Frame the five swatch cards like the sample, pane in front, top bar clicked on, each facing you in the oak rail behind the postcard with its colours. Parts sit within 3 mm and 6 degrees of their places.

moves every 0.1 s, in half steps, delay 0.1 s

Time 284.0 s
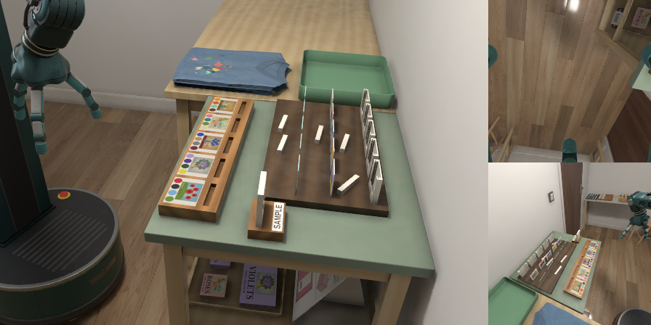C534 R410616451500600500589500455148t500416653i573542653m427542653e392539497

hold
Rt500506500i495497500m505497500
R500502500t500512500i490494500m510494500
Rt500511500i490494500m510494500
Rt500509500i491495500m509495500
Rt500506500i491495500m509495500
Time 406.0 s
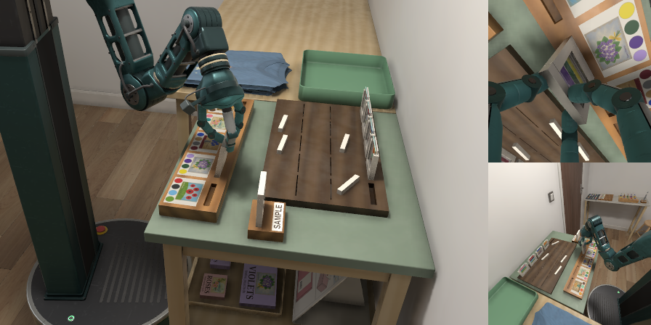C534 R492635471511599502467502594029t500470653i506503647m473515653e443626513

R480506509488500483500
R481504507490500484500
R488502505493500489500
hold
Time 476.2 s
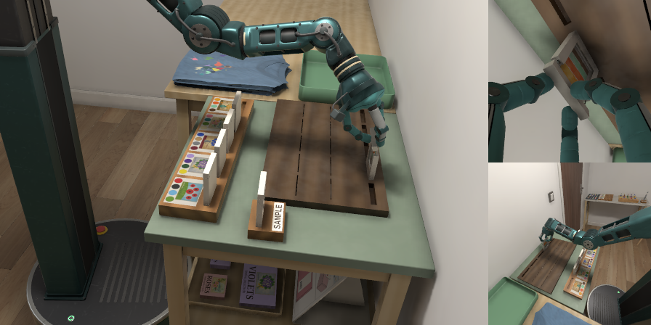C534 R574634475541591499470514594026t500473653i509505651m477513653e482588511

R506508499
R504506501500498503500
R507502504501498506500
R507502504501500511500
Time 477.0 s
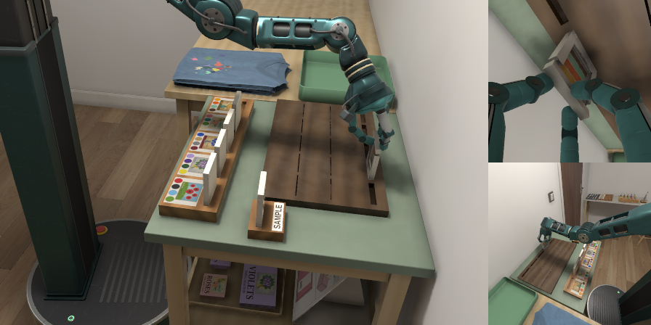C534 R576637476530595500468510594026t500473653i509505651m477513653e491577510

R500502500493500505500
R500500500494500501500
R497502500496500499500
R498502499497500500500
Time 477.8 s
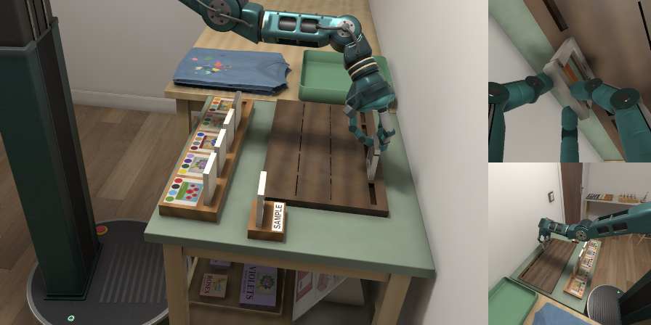C534 R576637475527596495467514593026t500473653i508505651m477513653e492576511

Rt500479498m486508499
Rt500480498i510506499m487508499
Rt500494499i512507501m495503500
Rt500507501i506503502m502499500
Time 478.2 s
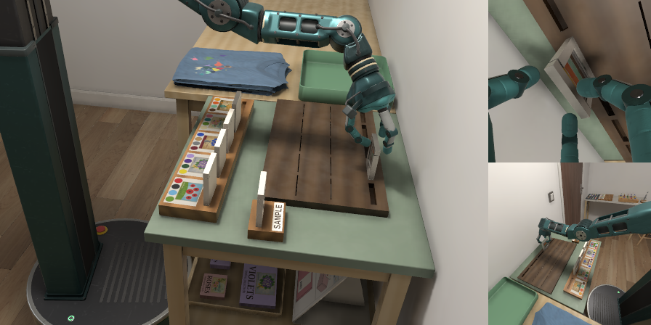C534 R576637475527596496467514593056t500453652i518510650m464521652e491576511

Rt500511501i502501502m505497500
Rt500509501m505497500
Ri498499501
Rt500502500
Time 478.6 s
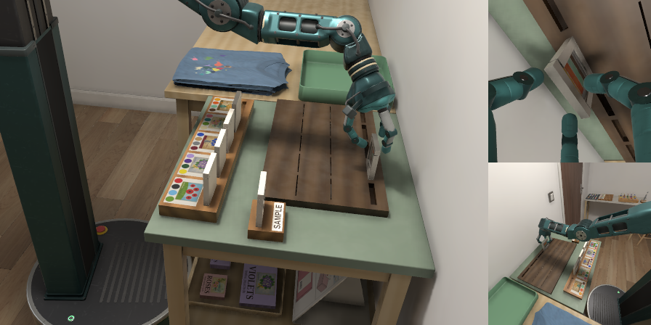C534 R576637475527596496467514593049t500464653i522512652m469518653e491576511

hold
hold
R504500501500500497500
R504498501499500494500
R493492502
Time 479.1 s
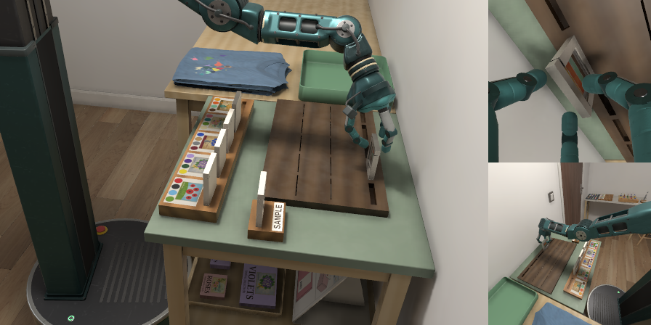C534 R577637475529596495467514593046t500465653i521512652m470518653e491577511

R481486505
R478490505
R482500503
R492518501
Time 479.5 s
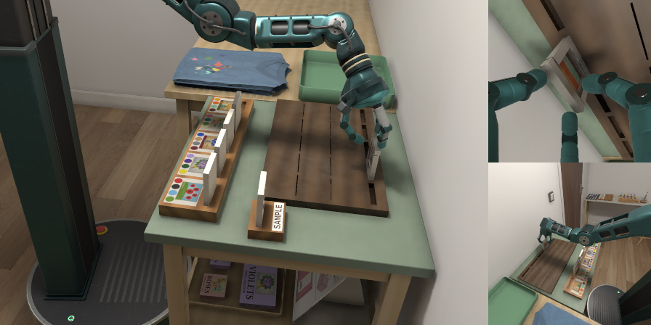C534 R573635476529596495467515593046t500465653i521512652m470518653e487583512

R498530499
R497536500
R494546501
R493546502m501499501
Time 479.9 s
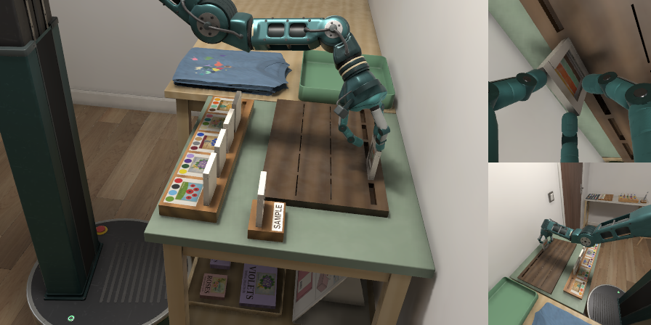C534 R573637476532594495467516593047t500465652i521512652m469518651e486583512

R493542502m502499502
R496528502m502499503
R497512500t500500501m504498504
R497500500
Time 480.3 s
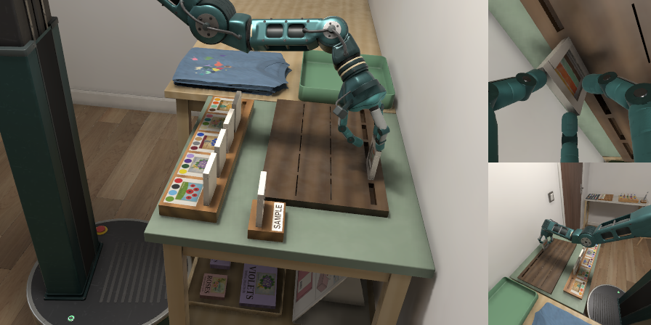C534 R573636476532595496467515593046t500465653i521512652m470517653e486584512

R498492499m499500500
R510494498m498501496
R521496497t500500499m496502496
R524502496m499501498
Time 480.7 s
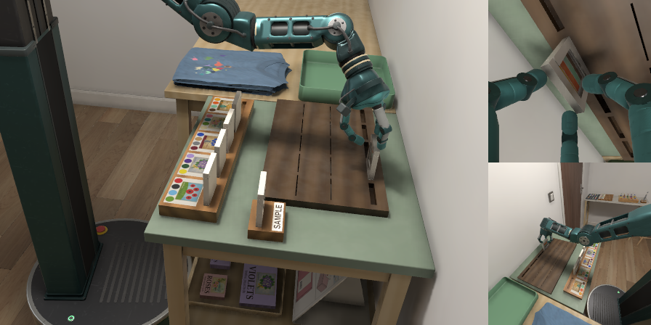C534 R575635476529596496467514593046t500465653i521512652m470518651e489580512

R520510498m500500501
R511518499
R502520501
R493514502
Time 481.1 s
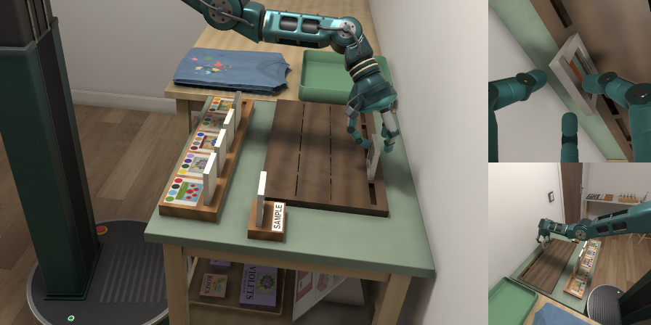C534 R578638475529596495467514593046t500465652i521512652m469518652e492575511

R489508501
hold
hold
R500500500
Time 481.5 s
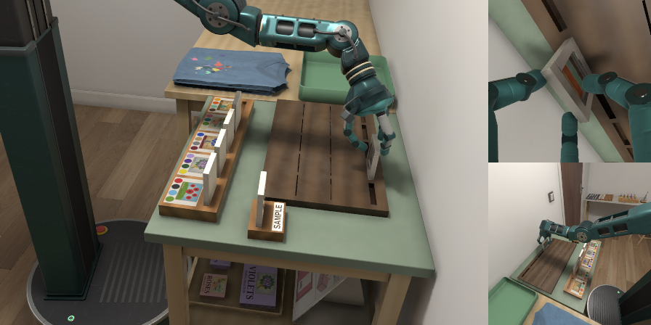C534 R576639476529596495467515593046t500465652i521512652m469518652e491577511

hold
Rt500506500i492495500m505497500
Ri482490492
Ri481489491
Ri482489489
Ri483490488m502499500
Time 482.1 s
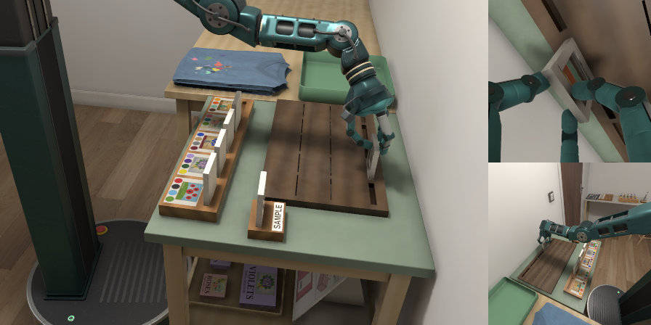C534 R576639476529596495467515593031t500470652i508505648m473515652e490578511

Rt500503500i482489486m503498500
Rt500505500i481489485m505497500
Rt500506500m506497500
Rt500508499m507496499
Rt500508497m508496498
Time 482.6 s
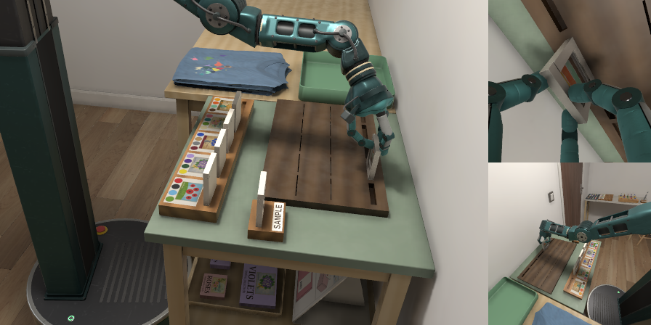C534 R576639476529596495467515593028t500470653i507504648m474515654e490578511

hold
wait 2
R500492500
R500486500
R500480500
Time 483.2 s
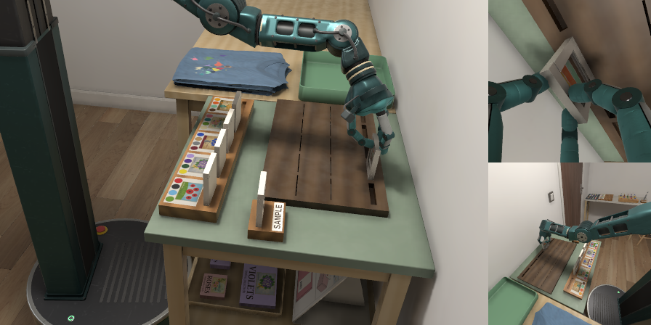C534 R576638476529596495467515593028t500470653i507504648m474515654e490578512

R499480502
R500482500
R498488499t500500499m501500498
Rm501500497
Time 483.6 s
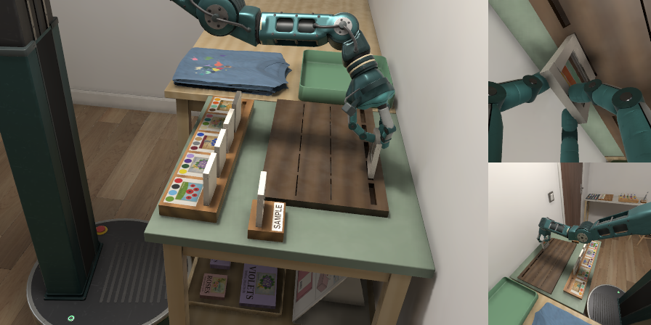C534 R576635476529596495467515593029t500470653i506504647m474515654e490578512

Rm502499496
Rt500503499m504498497
Rt500505499m505497498
Rt500507499m507496500
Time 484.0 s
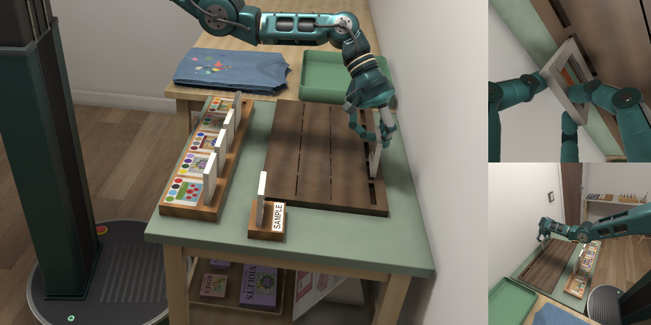C534 R576634475529596495467515593029t500469652i506503647m473516651e490578512

R492498509
R474498528500500497500
R453498550
R435496566501502496500
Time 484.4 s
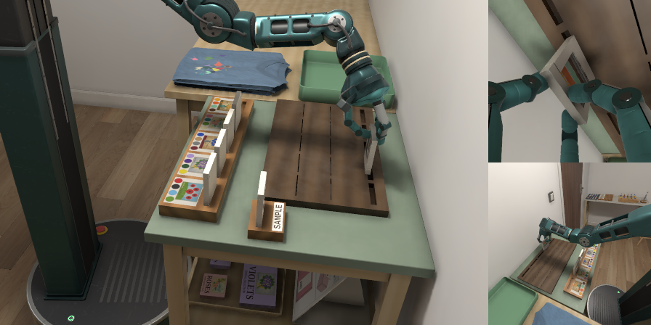C534 R571634481530595495467515593029t500470653i506504647m474515653e484588515

R426494573501502496500
R422496578501500496500
R423494577499500494500
R423496577
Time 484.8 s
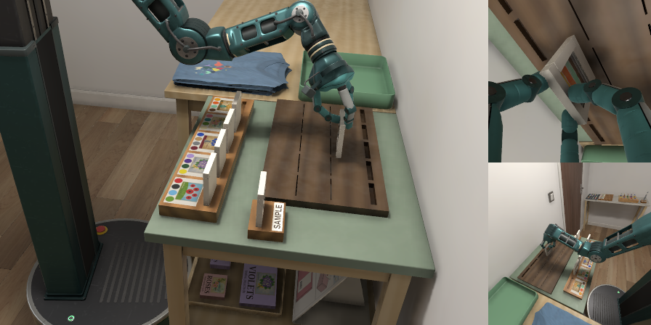C534 R556633497535594495469517593028t500470653i506504647m474515653e468603524

R425496578500500497500
R425496578501500496500
R423496579501500496500
R423494579501502496500
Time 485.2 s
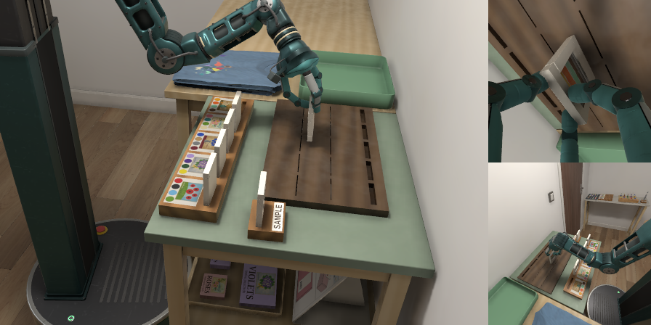C534 R539632513538592495469518594028t500470653i506504647m474515653e453611531

R425494578501502496500
R425496578501500496500
R425496578501500496500
R423496579501500496500
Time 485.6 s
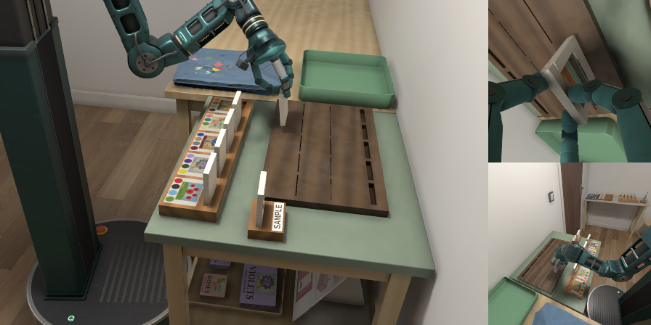C534 R523630530542591495471519594028t500470653i506504647m474515653e439615535

R423498574500500497500
R422500565500500497500
R425504549
R431508533
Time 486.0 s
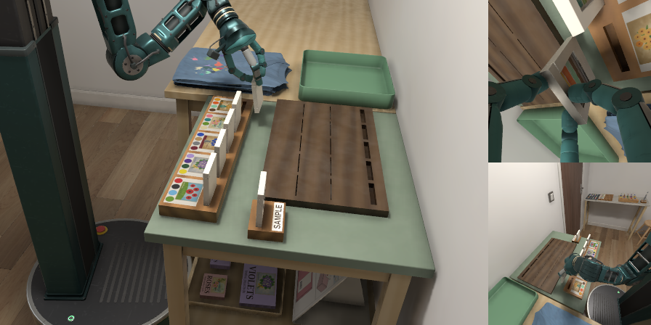C534 R507630543544590494471520594028t500470653i506504647m474515653e428617535

R446508518
R471506507
R489504501
R499502502
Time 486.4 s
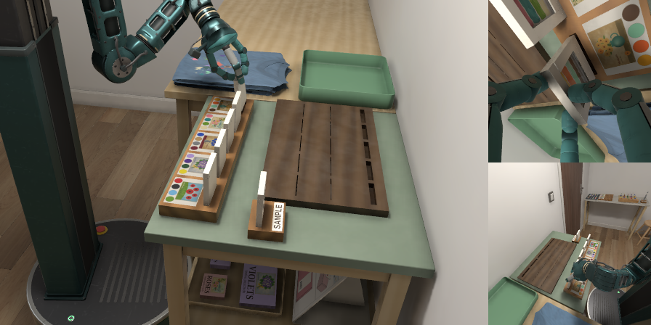C534 R499632545544590495471520594028t500470653i506504647m474515653e423617532

hold
hold
hold
R500504500501500496500
R498508499504498493500
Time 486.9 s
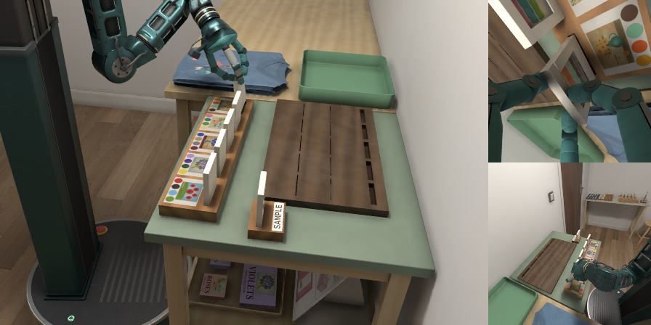C534 R499632546544590495471519594028t500470653i506504647m474515653e423617532

R497508497502498494500
R497506497
R497506497
R497506497
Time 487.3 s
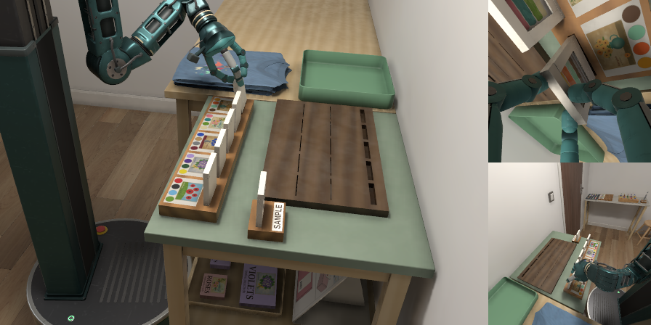C534 R499633545547588496471519594028t500470653i506504647m474515653e420617530

R498506499
R500506500
R503506500497500503500
R506504502496500505500
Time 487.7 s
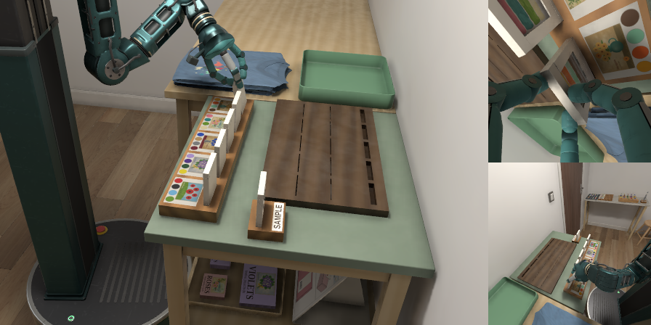C534 R499635545547588496471519594028t500470653i506504647m474515653e420617530

R505502504496500505500
hold
hold
hold
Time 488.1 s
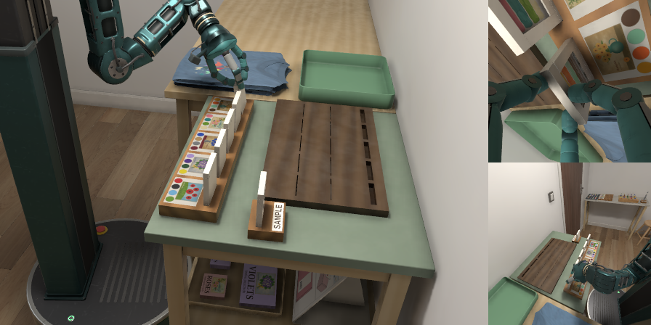C534 R500635546545589494471521593028t500470653i506504647m474515653e421617531

R507500498499500507500
R517502498498500514500
R521502499500500518500
R520502501500500518500
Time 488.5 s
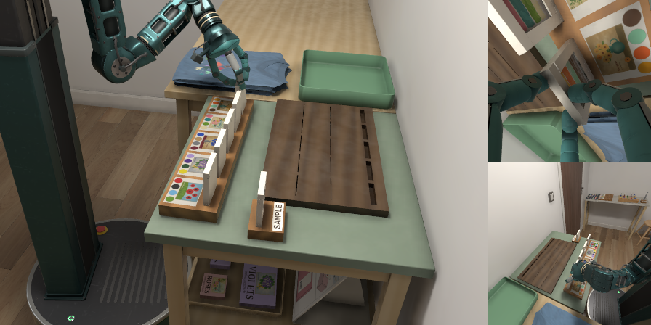C534 R501636545539592494469519593028t500470653i506504647m474515653e427617534

R513500500498500512500
hold
hold
hold
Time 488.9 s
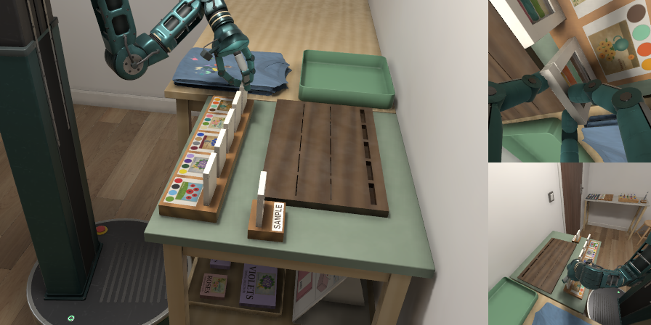C534 R503636546532595494468517593029t500470653i506504647m474515653e430617536

Rt500493500i500500499m496503500
Rt500488500i510506499m493504500
Rt500484499m490506500
Rt500489499i510506498
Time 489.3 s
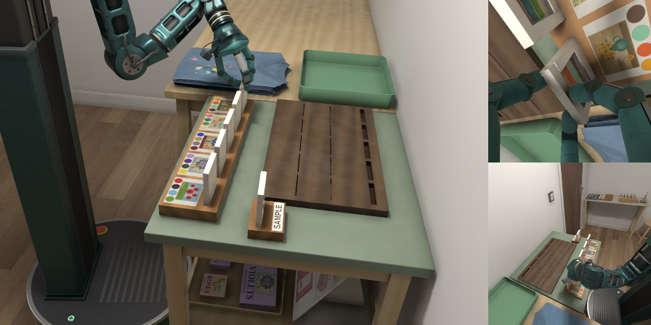C534 R503636545532594494468517593041t500461653i510506646m469518653e430617536

Rt500502500i512507504m500500499
Rt500509500i507504506m504498500
Rt500509500i502501505m505497500
Rt500505500i499499503
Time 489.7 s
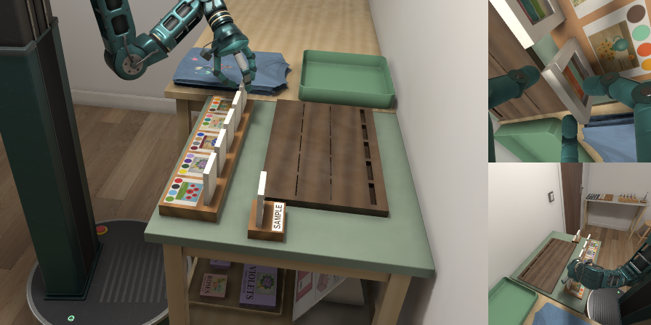C534 R503636545532594494468517593052t500461653i522513650m467519653e430617536

hold
Rt500501500
Rt500501500
hold
R500496500
R501478498
